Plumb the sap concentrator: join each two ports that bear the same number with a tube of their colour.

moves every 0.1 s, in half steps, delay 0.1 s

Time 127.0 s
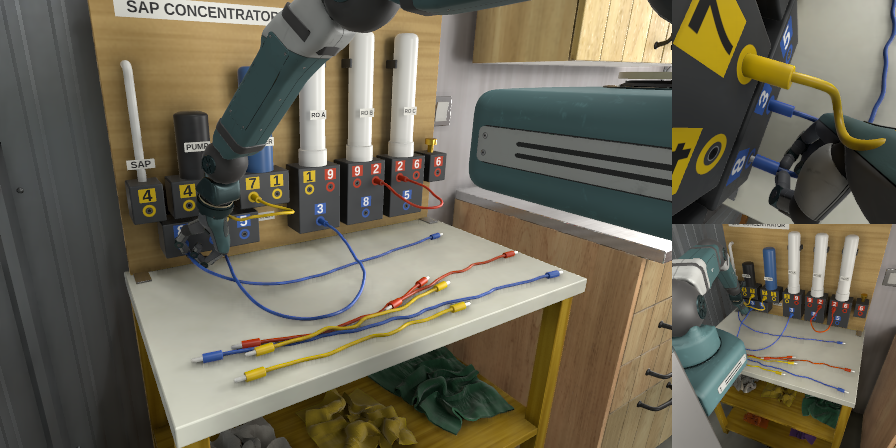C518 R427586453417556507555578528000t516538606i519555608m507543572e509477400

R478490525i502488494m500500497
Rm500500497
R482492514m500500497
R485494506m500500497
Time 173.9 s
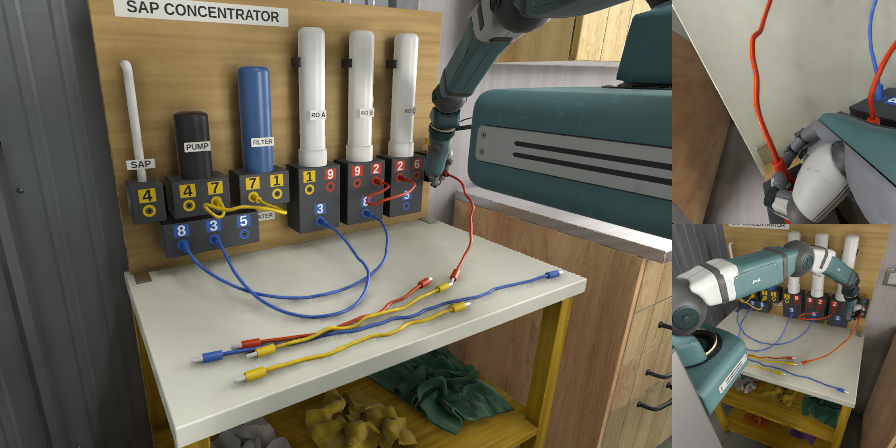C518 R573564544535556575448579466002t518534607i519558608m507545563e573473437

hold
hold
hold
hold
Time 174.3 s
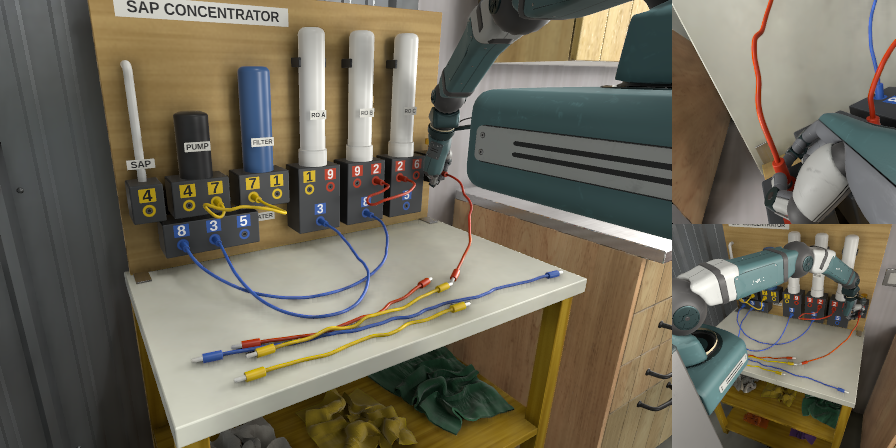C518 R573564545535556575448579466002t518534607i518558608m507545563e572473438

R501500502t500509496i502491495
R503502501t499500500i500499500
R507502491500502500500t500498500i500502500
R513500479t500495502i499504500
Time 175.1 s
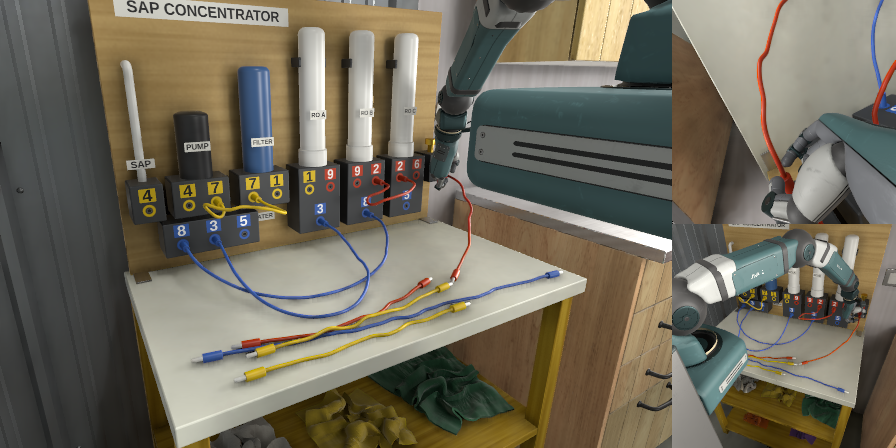C518 R577564539536555575448579467008t519530607i518562608m507544565e574464437

Rt499501499m500498508
Ri500500499m500500506
Rt499505499i500494499m500501505
R501500502
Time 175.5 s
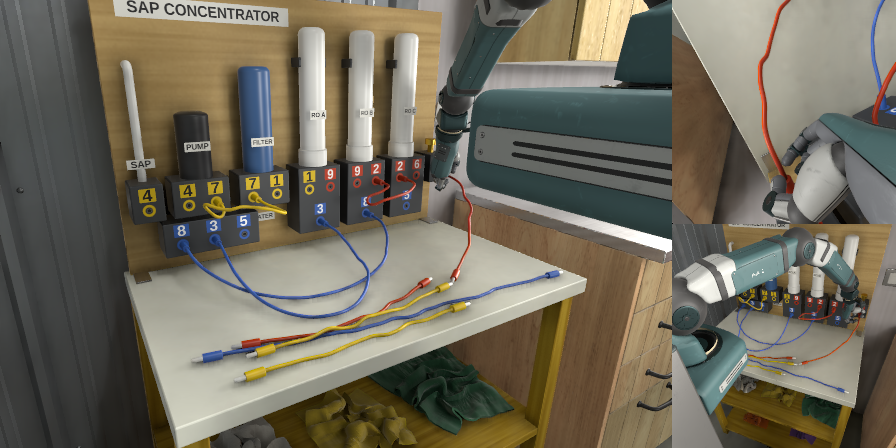C518 R577564539536555575448579467004t518533607i518560608m507543573e574464437

Ri501495500
R499500503i500495500
R499500503t500501500i500495500
R500500504t500501500
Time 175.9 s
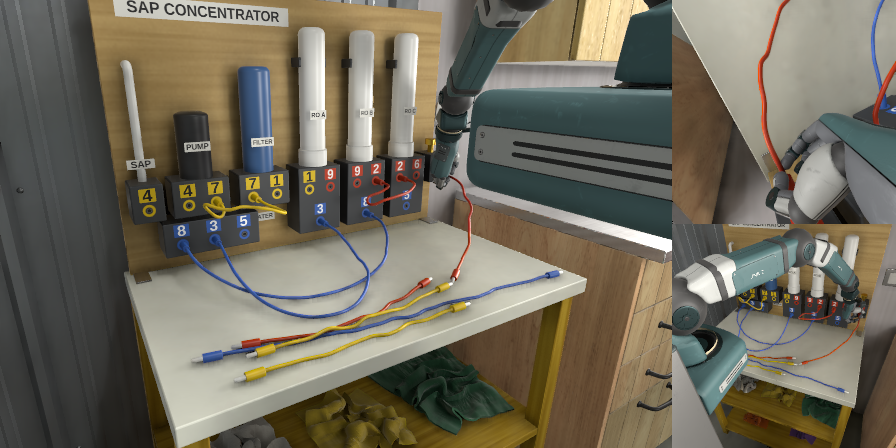C518 R576565540536555575448579467000t517536606i519555608m507544574e574465437

R498500505t500502500i500495500
R496500506t500503500i501495499
R493500509t500504500i500499500
R492498517t500501499i500498499
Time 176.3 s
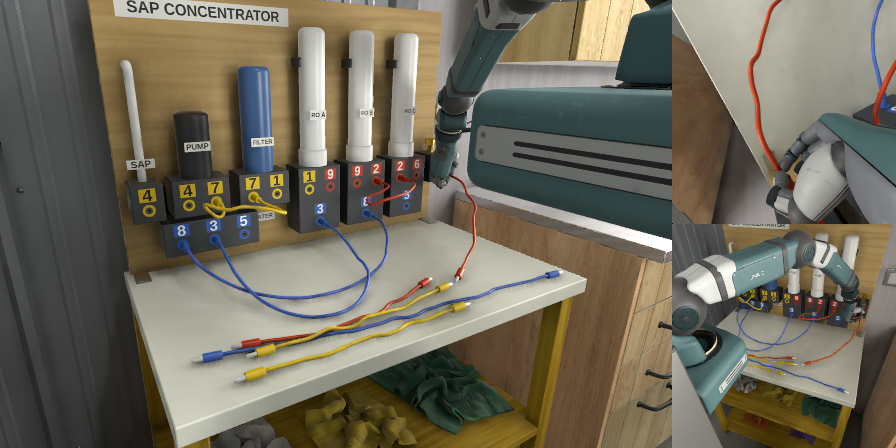C518 R576565540536556575447578467000t519537607i519553608m507544574e574467437

R490496522500498500500t500505497i501494496m500500498
R487496525t500508495i502490494m500500497
R486494528502498499500t499510495i502489494
R483492531m500500497
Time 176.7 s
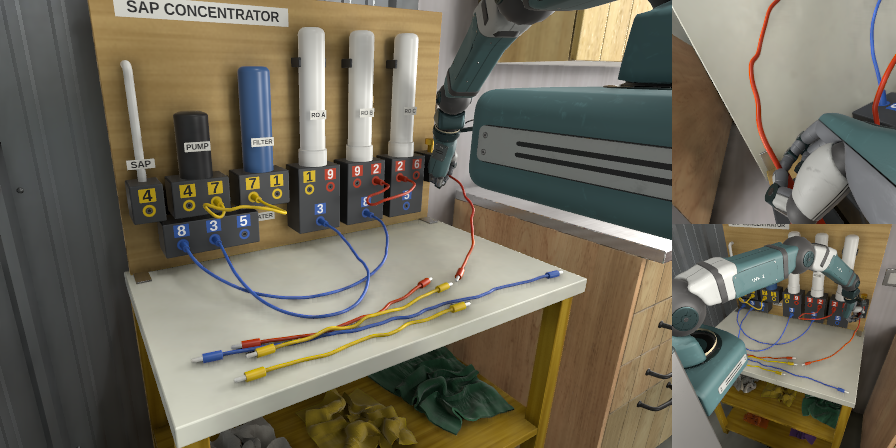C518 R575565542536556574448578466000t520537605i520553607m507544572e573471437

R482492534m500500497
R486496528502498499500m500500497
R488496527i501490496m500500497
R494498516m500500497
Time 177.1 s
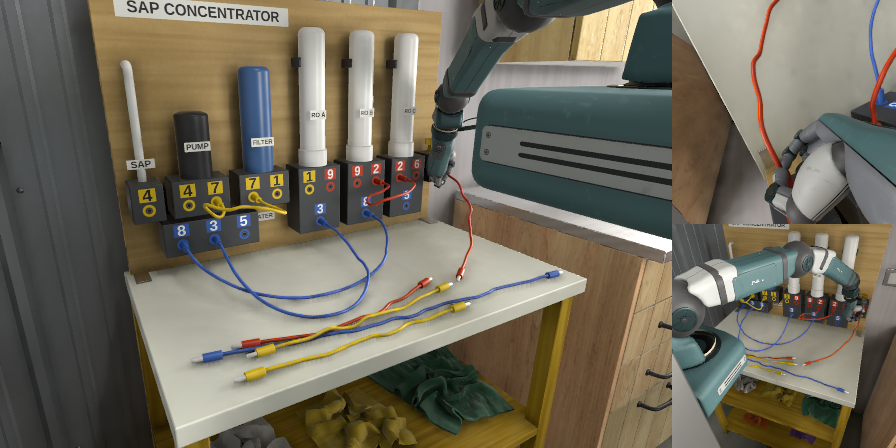C518 R575565542535557575448578465000t520537604i520553606m507544568e573473437

R498500505504502500500t499509497m500500497
R503498501m500500497
R506498498500502500500m500500497
R506500500
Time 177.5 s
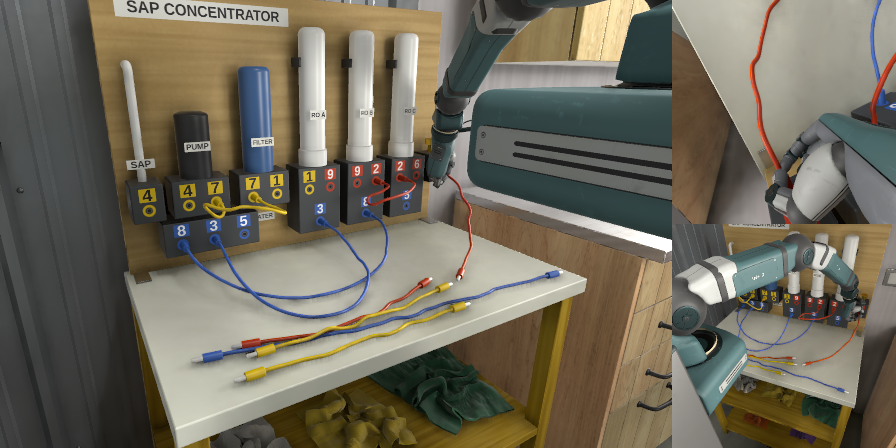C518 R575565541536555575448579467000t520537606i519552608m507544564e573468437

Rt499510495m500501498
R505500502i502490494
hold
hold
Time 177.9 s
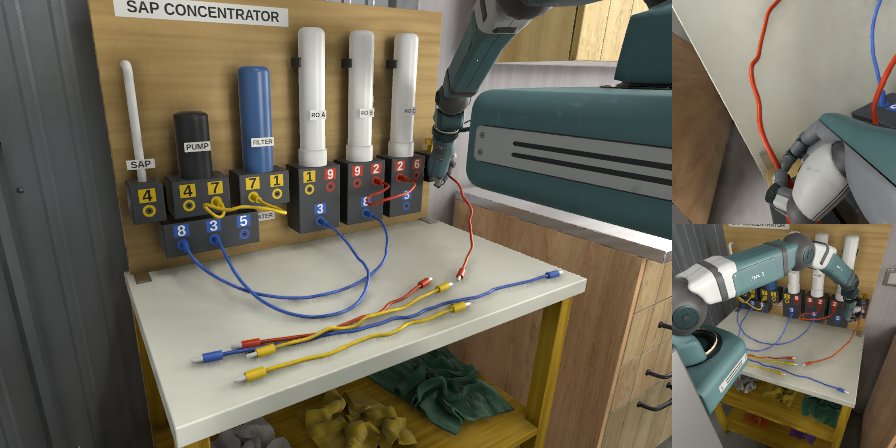C518 R575565541536555575448579467000t520537606i519552608m507545563e573468437

hold
hold
hold
R503498501i501490494
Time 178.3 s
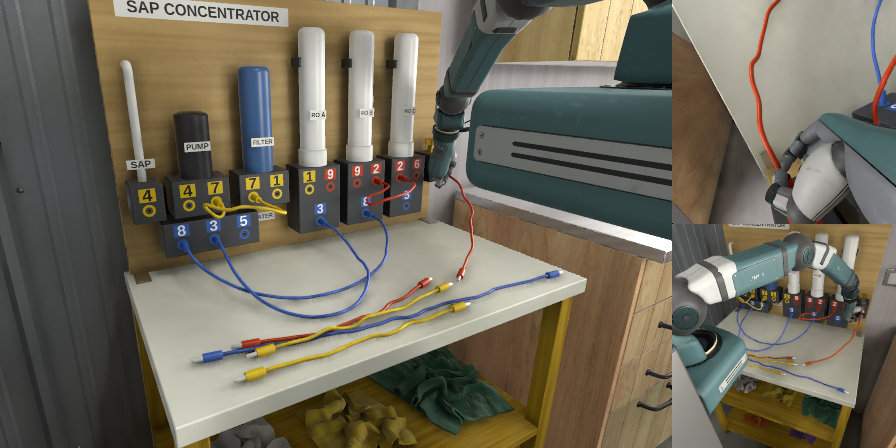C518 R575565541536555575448579467000t520537606i520552608m507545563e574468437

R500498500t499505497i501497496m500499503
R496496495t498497500i499506499m500498507
R495490487t497493501i497510500m499499507
R494480474501502502500t498492501i498510500m499500506
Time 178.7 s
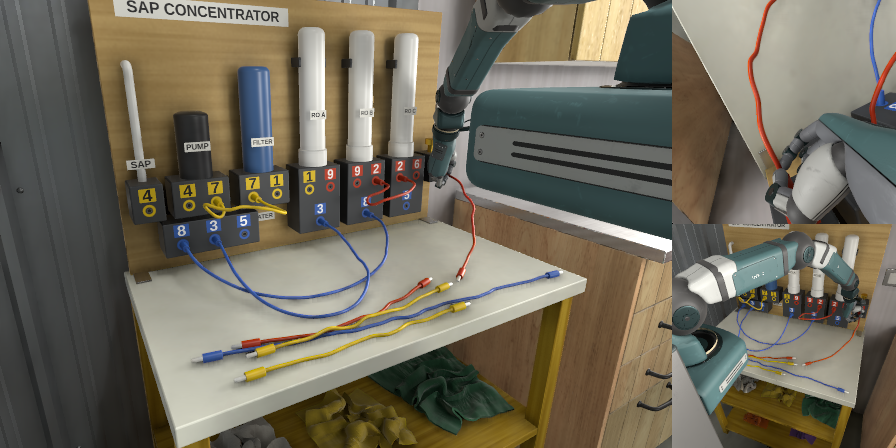C518 R575564540536556575448579467000t518535606i519557607m507543568e573465437

R494470461504508505500i498507501m500500506
R503464451506518508500t500498500i499503500m500499504
R513464444505528513500m500500502
R513470438507532517500i500499500m500500501
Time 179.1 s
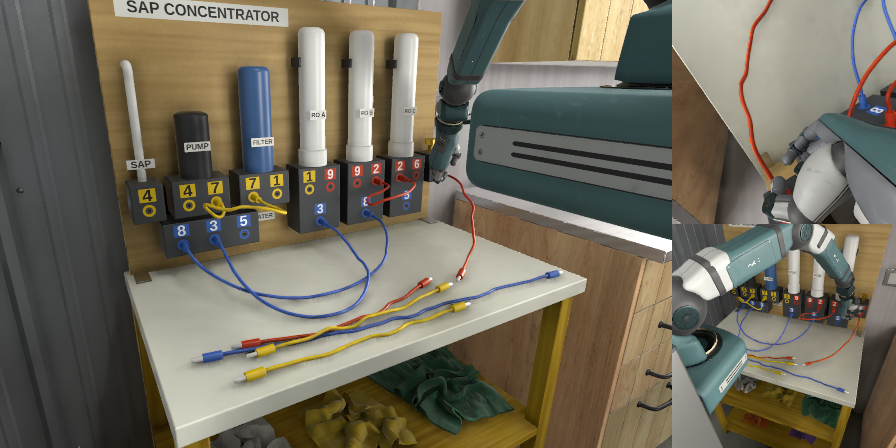C518 R576556529543555571438575479009t518530606i518564608m506543574e573449433

R506480432510532518500m500501501
R499490426510530518500
R496496424508530518500
R494498424509530520500
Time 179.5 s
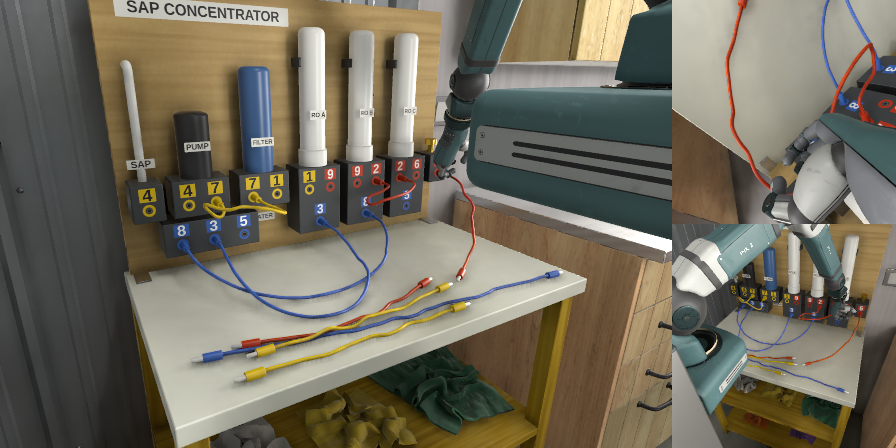C518 R576554515550556566427568498009t518530606i518563608m506544574e574435427

R491502423509528520500
R490506424509528520500
R490508424509528522500
R490512424508528523500
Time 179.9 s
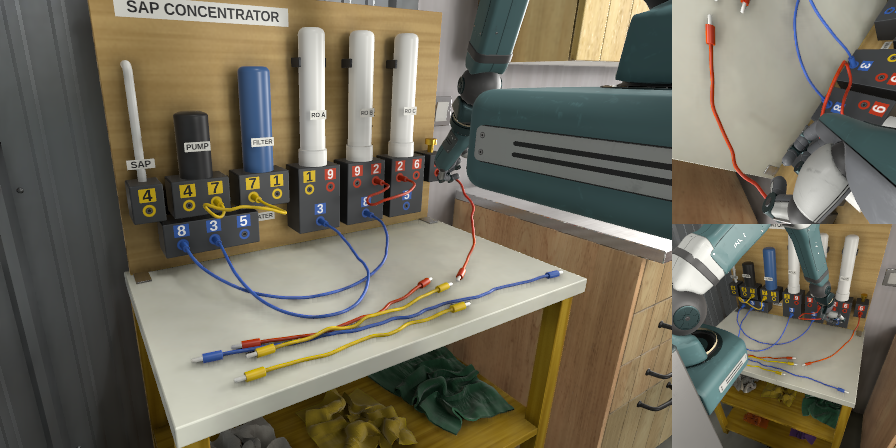C518 R575555498555560558419555519009t518530606i518563608m506544574e573428422

R490520426508526523500
R490530430508526523500
R490538435508526525500
R491546443508526525500
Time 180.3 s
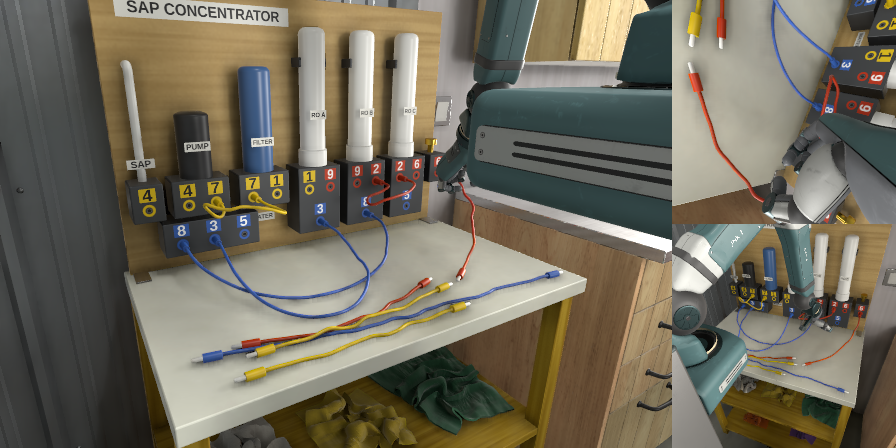C518 R572561482554567551416538539009t518530606i518563608m506544574e571428422

R494554450508526525500
R495562458508524525500
R494566466508524525500
R494568470506524526500
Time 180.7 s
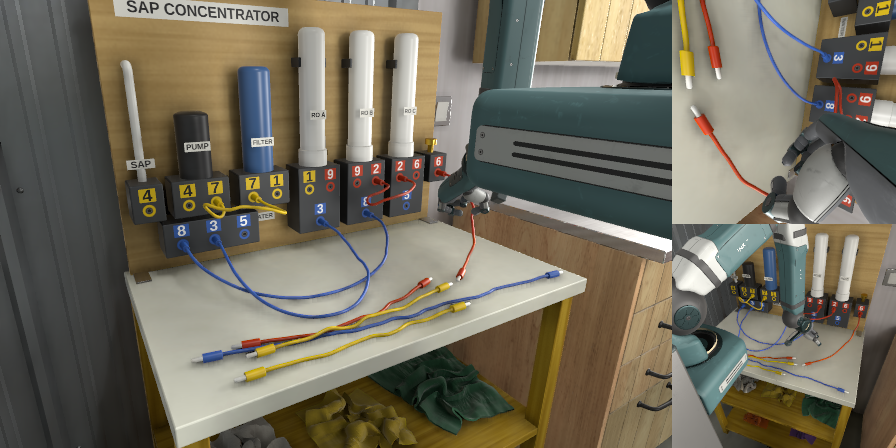C518 R571574472550574546420520556009t518530606i518563608m506544574e570439428

R495566474506524526500
R498558479508520523500
R499548483506516519500
R498534486504512514500
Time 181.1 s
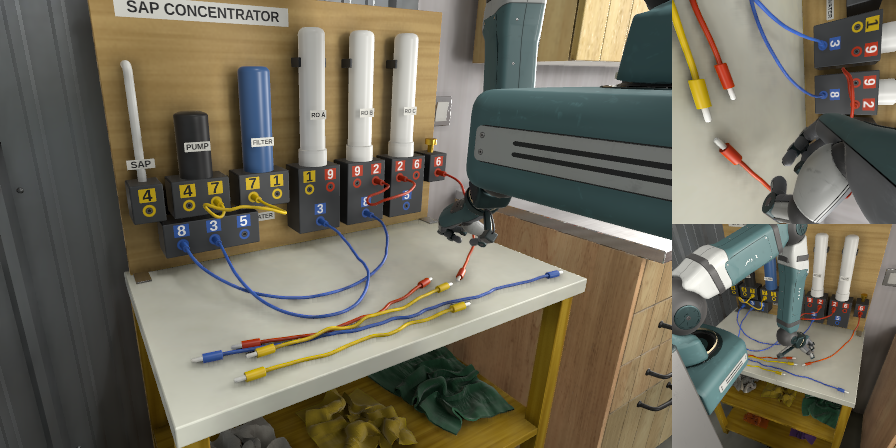C518 R571587468544580542428504569009t518530606i518563608m506544574e570453434

R499522492501506508500
R498510496502502504500
hold
hold
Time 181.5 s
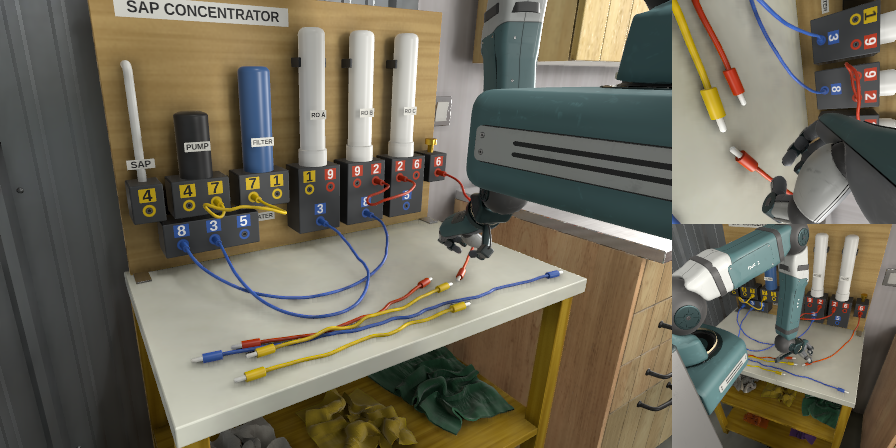C518 R570590466542581541430500571009t518530606i518563608m506544574e570457435

hold
R497516499
R494532496
R493542494500498500500
R494542496
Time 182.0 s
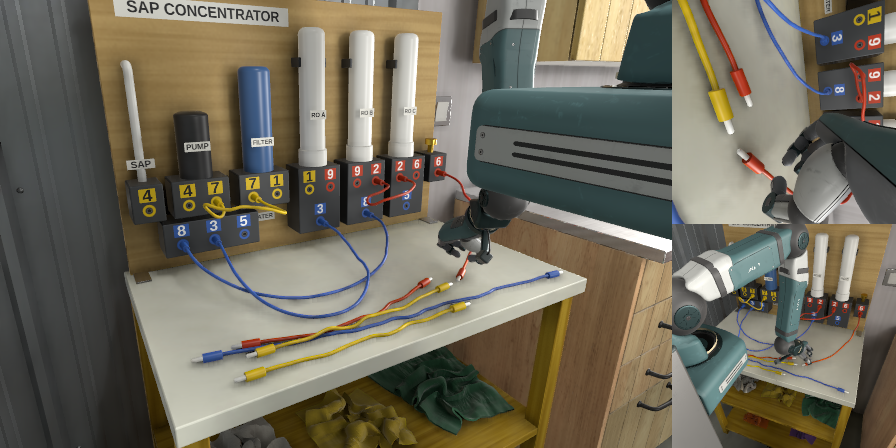C518 R569596466542581542429500571009t518530606i518563608m506544574e569463436

R496534495
R498522496
R499510498
hold
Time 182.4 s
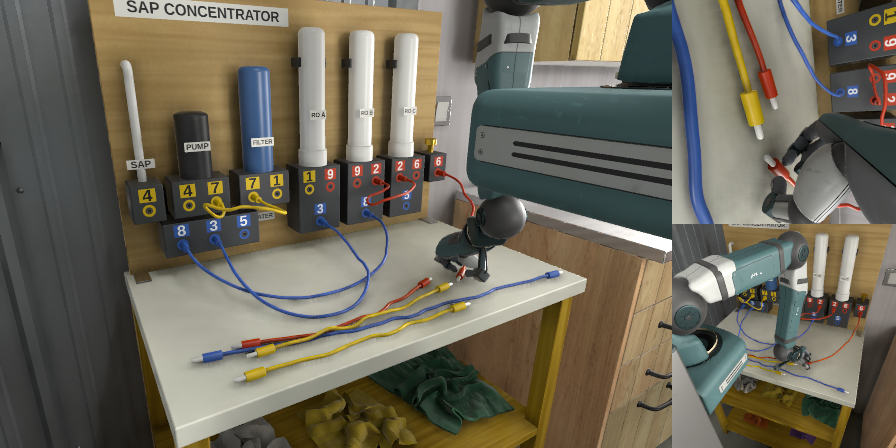C518 R569601465541581542429500570009t518530606i518563608m506544574e568468437

hold
Rt500505500i501495500
hold
Ri501495500
R500500500498500501500t500498499i500499499
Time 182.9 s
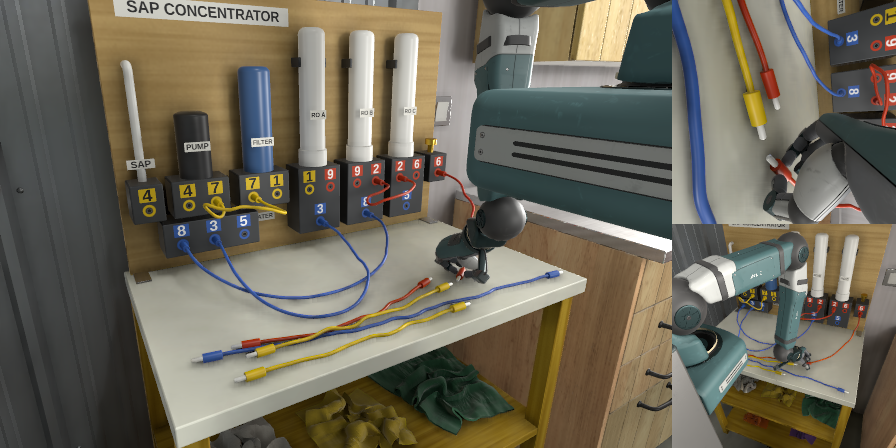C518 R569601465541581542429500570004t518533607i518560608m506544575e568468437

R499502503493504503500t500500499i500497498m500500499
R500500504486510508500t500502498i500496497m500500497
R502500510482516514500t501505498i501495498
R504500514481522517500m500500497
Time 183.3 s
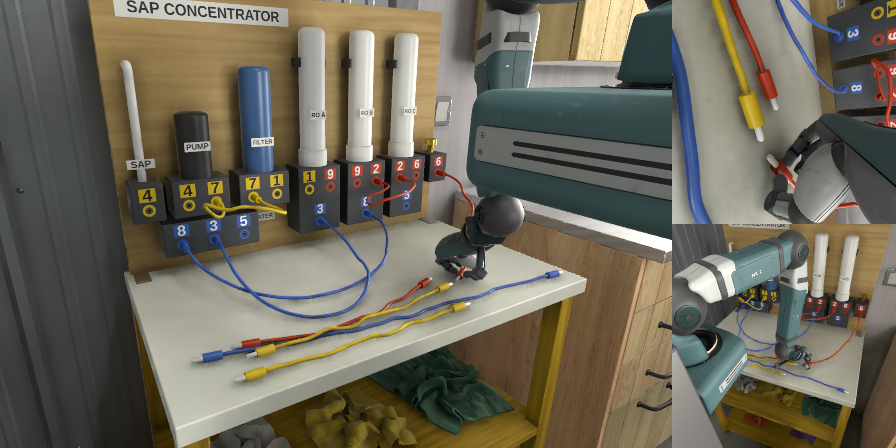C518 R569601466539586532434503575003t518533606i518559607m506544572e569465436

R503500516482524519500t501505498i501495498m500500497
R503500516484526520500i501494498m500500497
R502500514487528521500m500500497
R502500514489528520500m500500497
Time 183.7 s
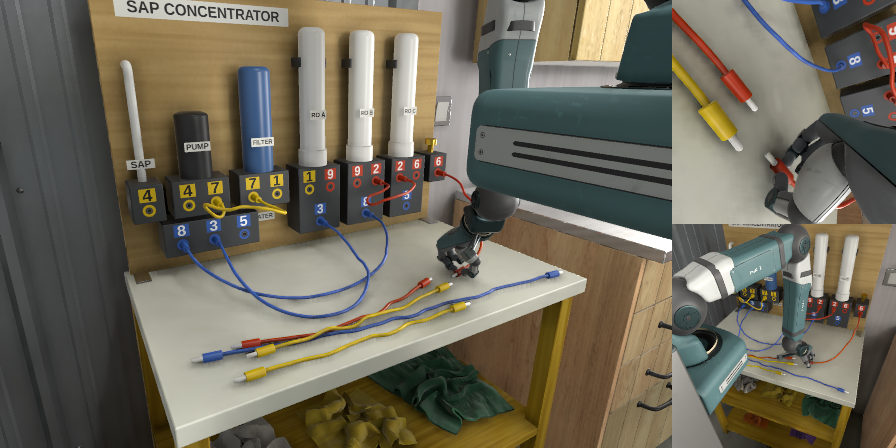C518 R569602468532593516447504585002t518534605i519558608m506544569e571461436

R504500514491528519500
R503500512491530519500m500500497
R503502512493530520500
R503502512495530519500m500500497
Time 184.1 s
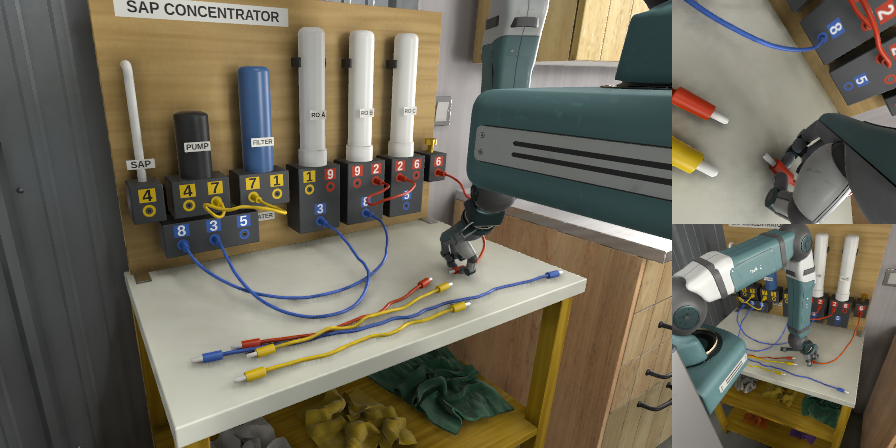C518 R569602471518598502469504595002t518534605i519558608m506544565e573461436

R502500510495530519500
R503500512495530519500
R503500512497530519500t500504499m500501499
R502502510500530520500
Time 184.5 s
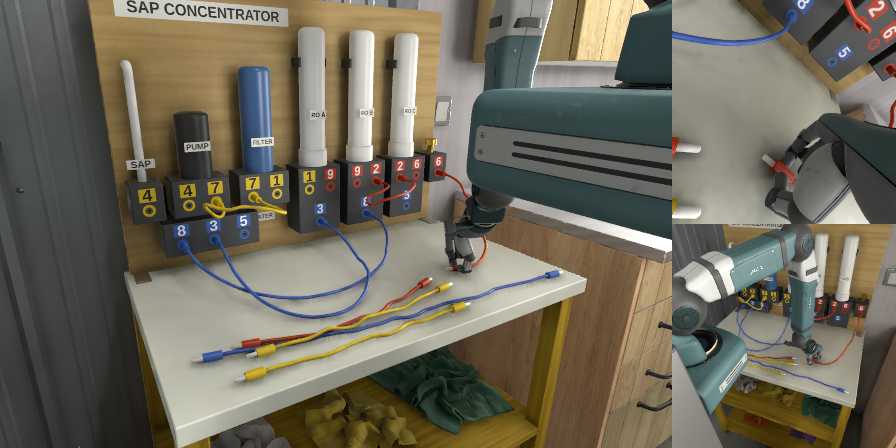C518 R569602473505600497488504599002t518534605i519558608m506544564e574461436

R502502510500530520500
R503502512500530520500
R503502512501530519500
R503502512504530520500
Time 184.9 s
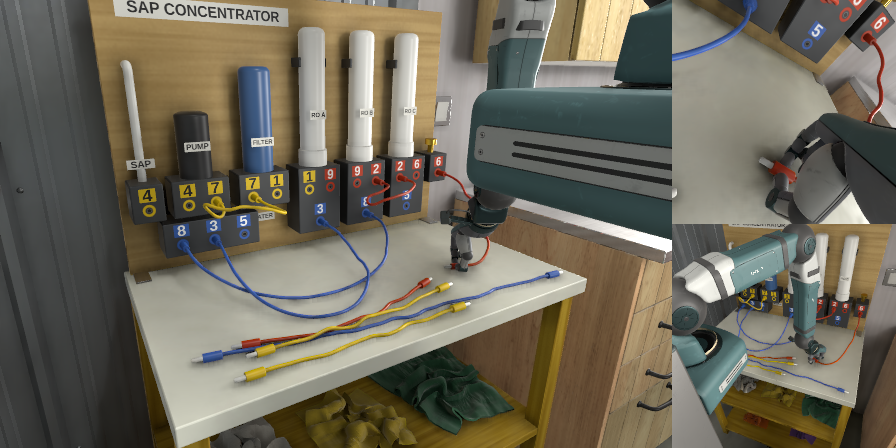C518 R569602475490599497510504599002t517534606i519558608m506545563e576462436

R503502512504530520500
R503502512505530522500
R503502512507528521500
R502502510509528520500
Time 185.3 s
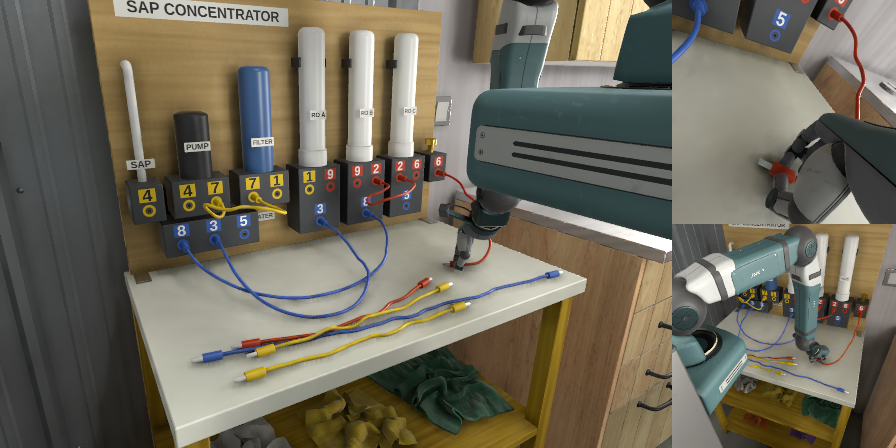C518 R568602478473596506533504594002t517534606i519557608m506545563e577464437

R501502508511528521500
R500502506511526521500
R501502502512526523500
R499504498514524522500
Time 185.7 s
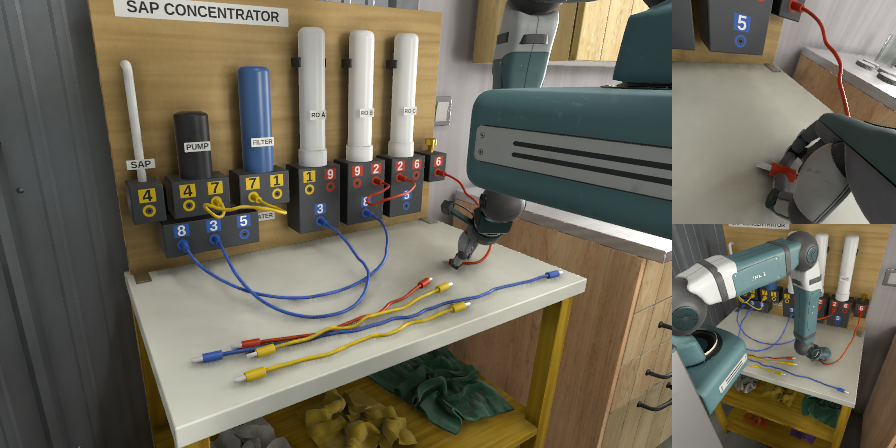C518 R568602480461590518549504587002t517534606i519557608m506545563e577468437

R499504498516524523500
R499504498516522523500
R501504497515518520500
R501504497513512514500
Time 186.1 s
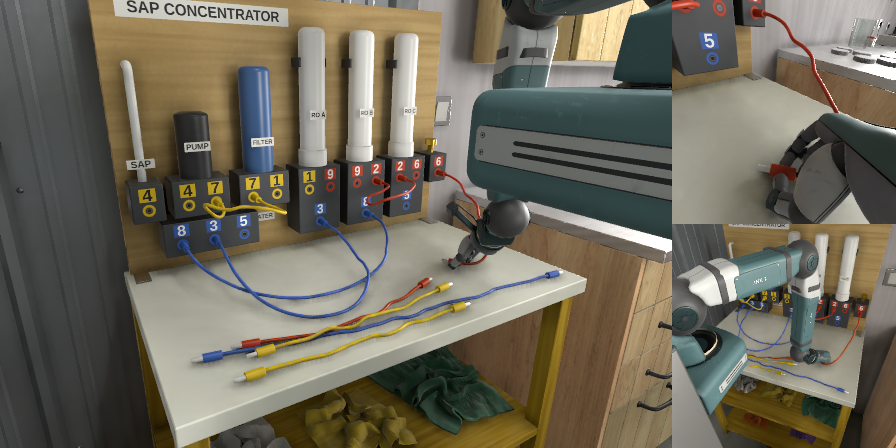C518 R568602480450579537563504577003t517534607i519557608m506545563e577474438

R500502500508506508500t502506497i501494497
R499502498503502503500
hold
R500502500
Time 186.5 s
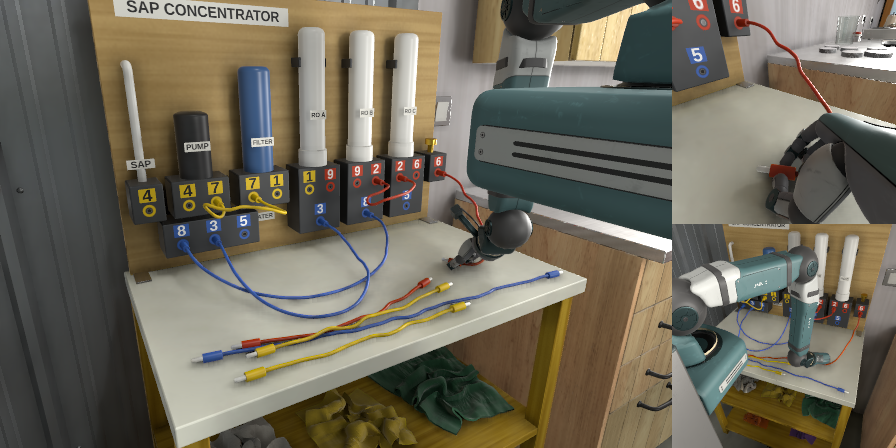C518 R568602480449575541566503575003t517534607i519557608m506545563e577476438

Rt502508496i501492496
Rt502514493i502488493m500500501
R500500500t503518490i503484490
R503486497498502501500
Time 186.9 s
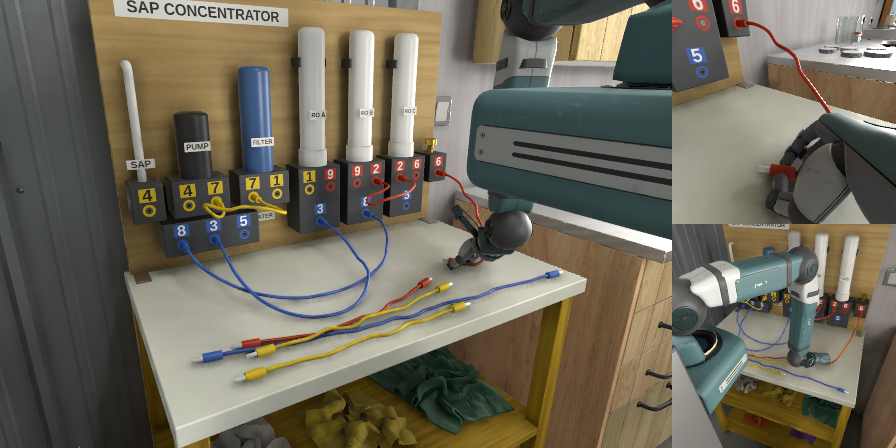C518 R568602481449575541566503575002t517534607i519557608m506545563e577476438

R506468493m500500499
R509448490496506506500m500500499
R511432491493510509500t502517490
R515418494489512511500
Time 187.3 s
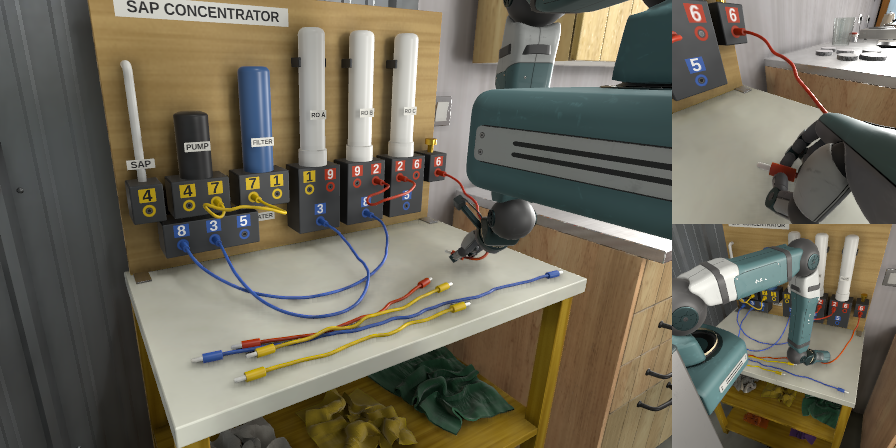C518 R569594479448575541568507573002t518534607i518557608m506545563e579464437

R516410496489514511500
R513406501488516514500
R512406508488516514500
R510410519489514511500
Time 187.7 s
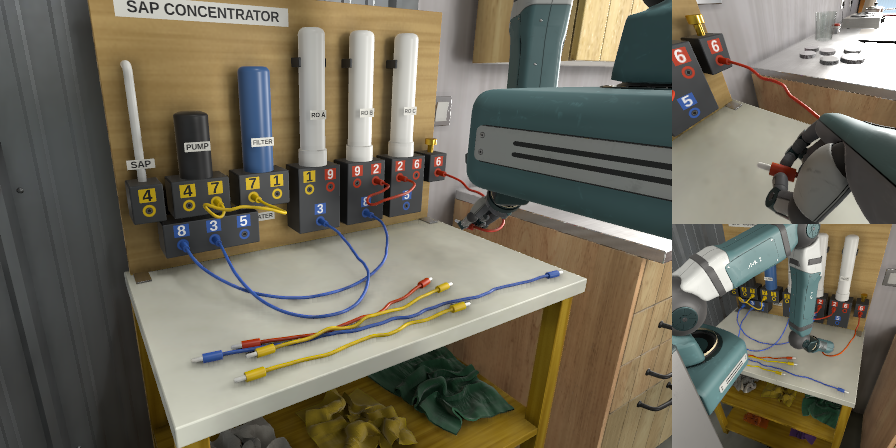C518 R572572479445573541575521563002t518534607i518557608m506545563e581442430

R507416536489512511500
R498434557488512512500
R489452576488510512500
R483474588489510511500
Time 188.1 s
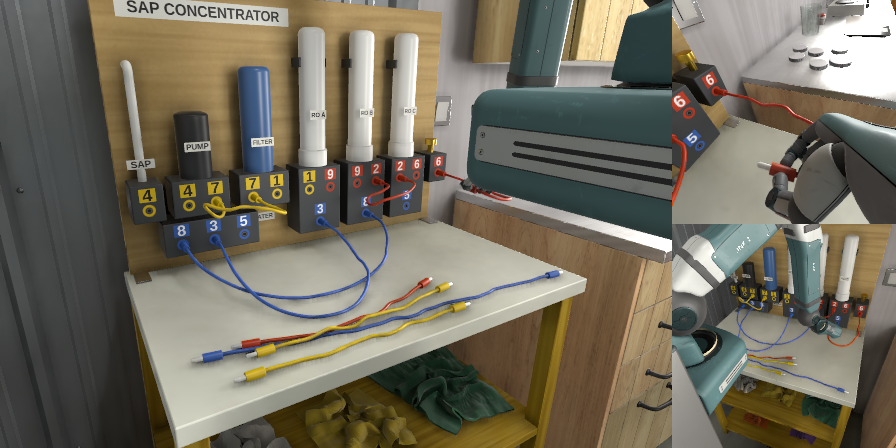C518 R572557490443572540578533554002t518534606i518557608m506545563e580429423

R479492594489508511500
R476504593489508511500
R475508591489508511500
R472518588489508509500
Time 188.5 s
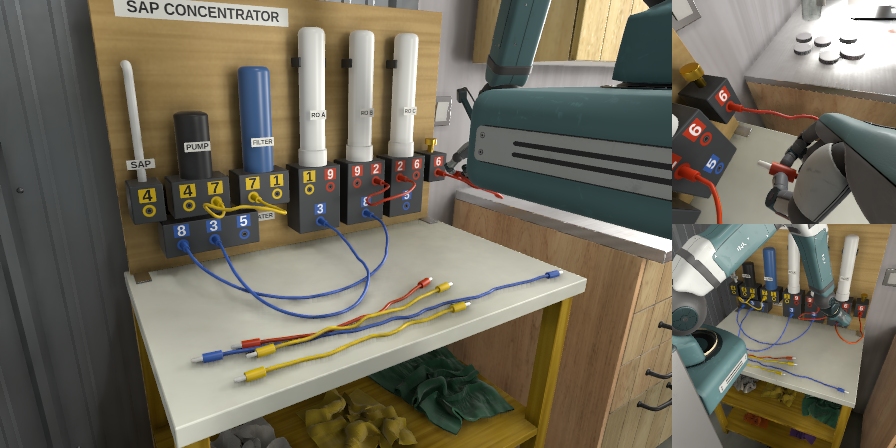C518 R567557508440570538578542546002t518535606i518557608m506545563e577435427

R470526582491508508500
R472532568492508508500
R476532551493506505500
R484524533495504504500
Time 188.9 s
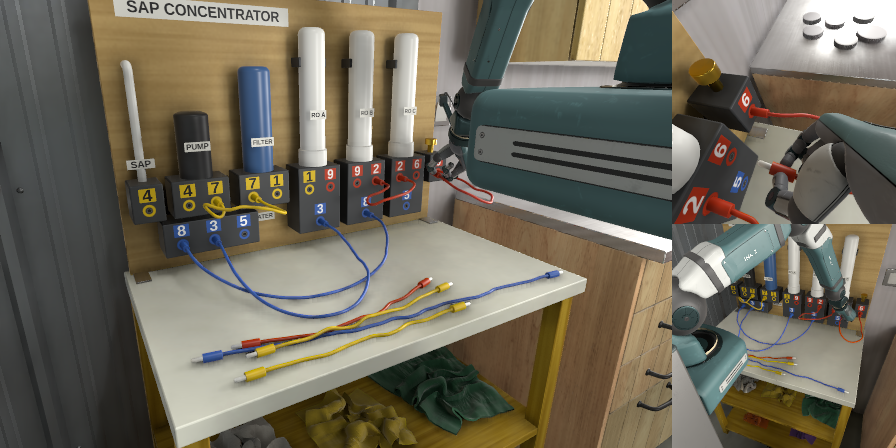C518 R560563525438569536578550538002t518535606i518557608m506545563e574449433

R491516519497504503500
R495508509
R499502503
hold
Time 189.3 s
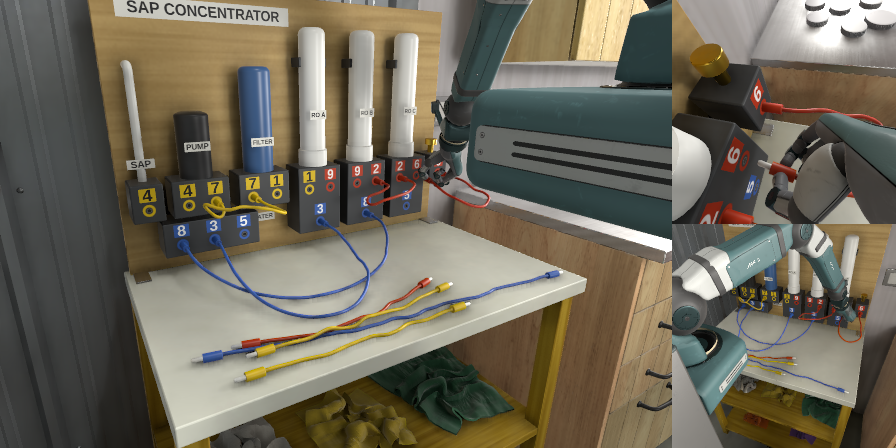C518 R558566528437569536578552536002t518535606i518557608m506545563e573453434

hold
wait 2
R503500501
hold
hold
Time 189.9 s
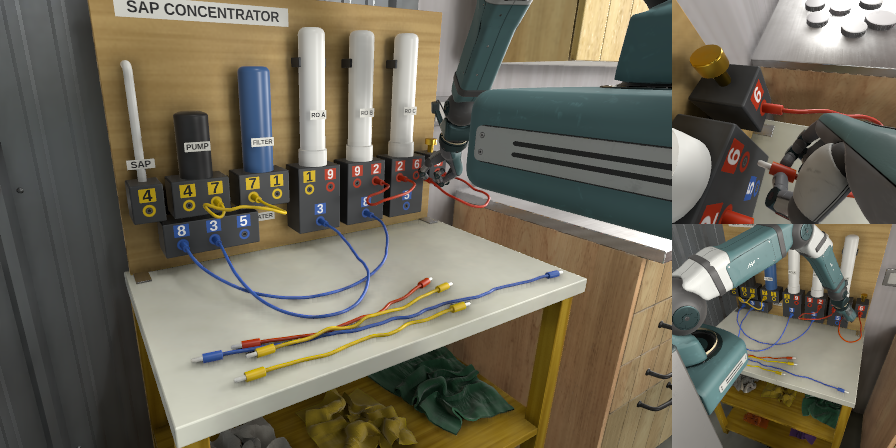C518 R559566528437569536578552536002t518535606i518557608m506545563e574453434

hold
R496500506495496498500
R494498511489490494500
R494498511486488493500
R494498511487490495500
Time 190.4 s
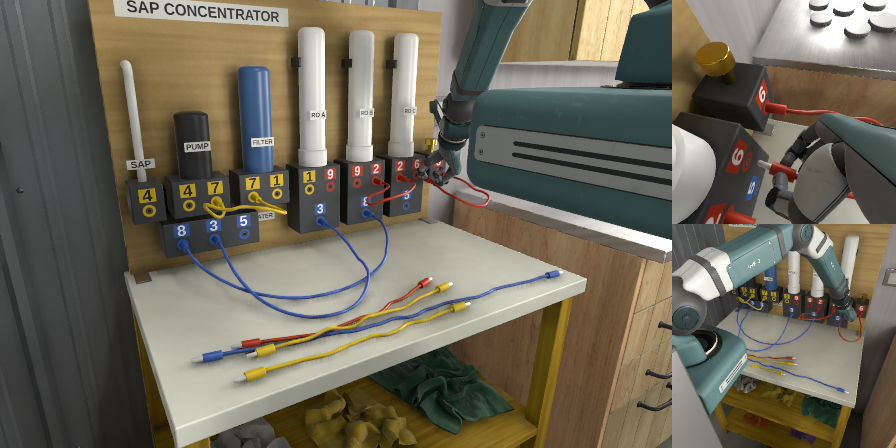C518 R558566529438572529577552537002t518535606i518557608m506545563e573455435

R494500511492492497500
R492500512
R492498512
R494498511
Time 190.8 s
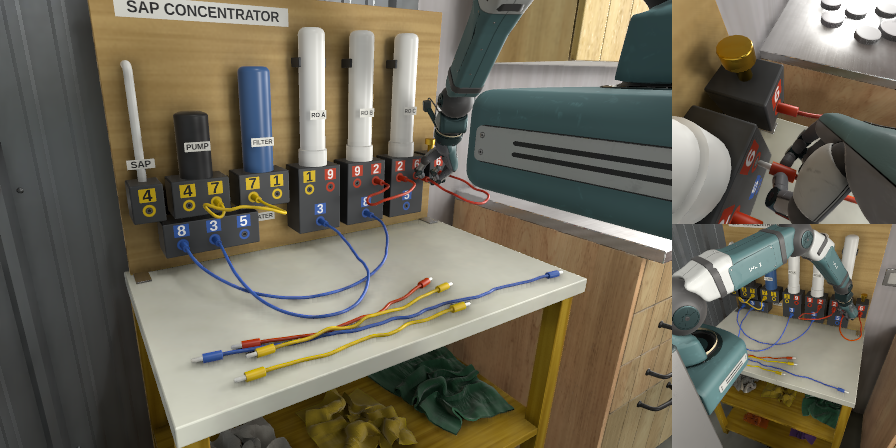C518 R556565532438575523577552538002t518535606i518557608m506545563e573459436

R498496510
R498494510
R496496510
R496500510
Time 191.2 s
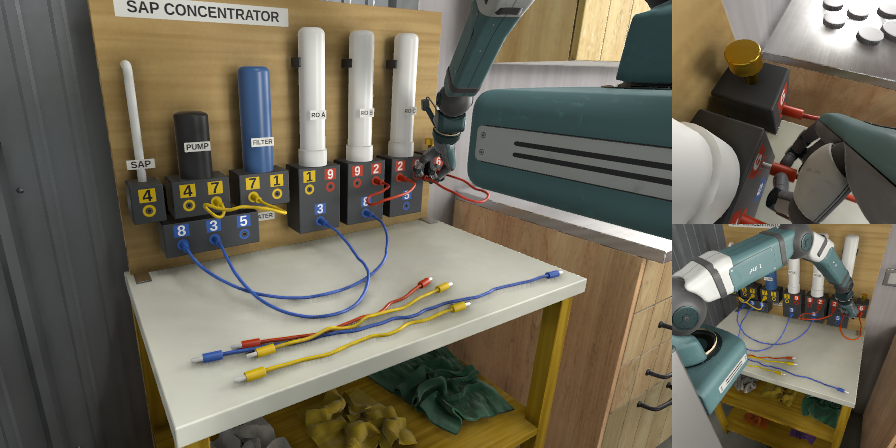C518 R556565532438575523577552537001t517535606i518557608m506545563e572460436

R493500509
R491498508500498500500
hold
R498498505
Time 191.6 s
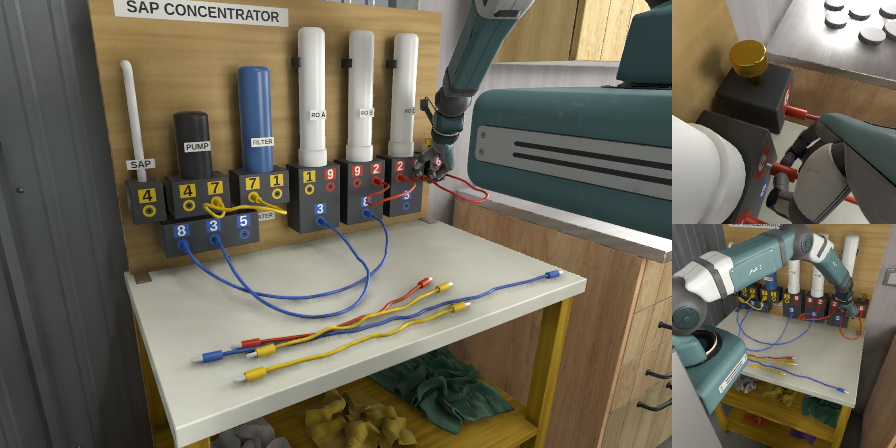C518 R555565533438575523577552538001t517535606i518557608m506545563e572461436

R498498505
hold
hold
R499500503t502509496i502491496
R502502499t500501500i500499500
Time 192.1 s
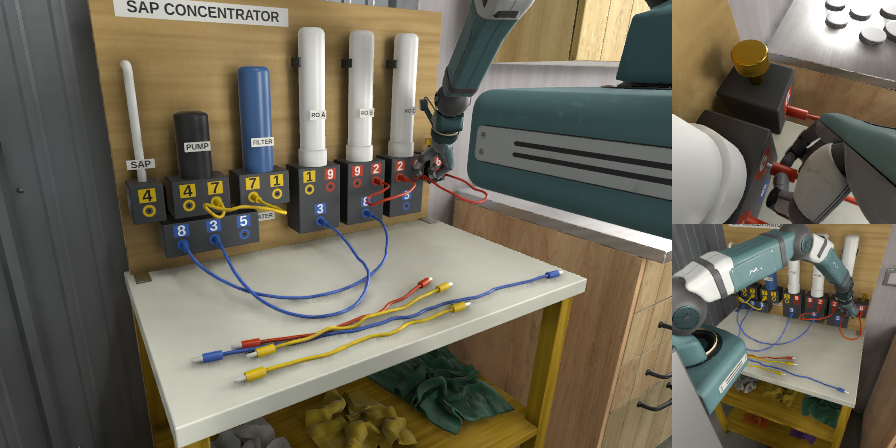C518 R555565533438575523577552538001t517535606i518557608m506545563e572461436

R506502489500502500500t500498500i500502500
R512502477t499496501i499504500
R517500469500502500500
R517498469t500498500
